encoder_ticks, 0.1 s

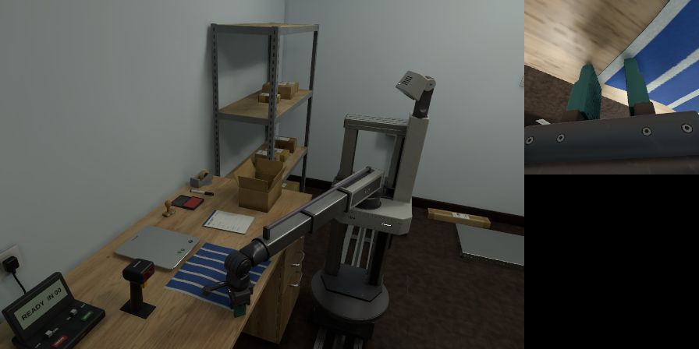R joints 22 226 226 0 -90 24, 842 -317 764, 0 0 -100, -72 -69 0, 28. Torso joints 477. Base. Camera 1629 40 1647, -85 -31 -42, -35 93 3
2296,226,226,2048,1023,2325,28,477,0,0,2048

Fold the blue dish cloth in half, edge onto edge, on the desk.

2296,226,226,2049,1024,2325,18,476,0,0,2048
